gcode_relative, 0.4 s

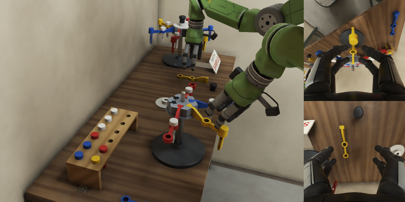R 457 -387 109, -1 1 -100, 4 100 1, 101, tips 18 -59 147, 18 58 147, -18 59 147, -18 -59 147. L 290 132 204, 42 -18 -89, 50 86 6, 31, tips 18 24 147, 18 -22 147, -18 -20 146, -18 20 146. Base. Camera 273 814 647, 24 -82 -52, -95 -30 3

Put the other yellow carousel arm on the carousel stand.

T1 G91 G1 X-0.2 Y1.2 Z-39.5 A0.1 B0.0 C0.1 S102.2
T2 G91 G1 X79.9 Y40.0 Z23.4 A3.5 B8.7 C11.5 S30.7
T2 M100 (middle) 0.0 -0.5 1.1
